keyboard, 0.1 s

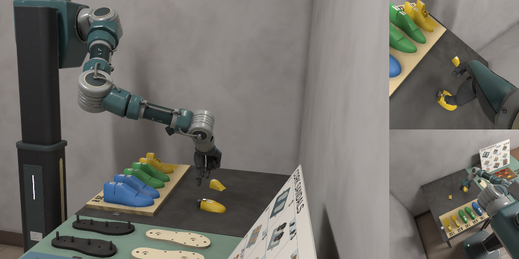R 39 416 1190, -1 100 1, 26 -1 96, 58, tips 15 10 125, 24 83 126, 6 84 126, -10 41 66, -22 39 59. Base. Camera 511, 1 21 98, 100 -4 0

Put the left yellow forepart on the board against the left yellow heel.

> d3 f5 s6
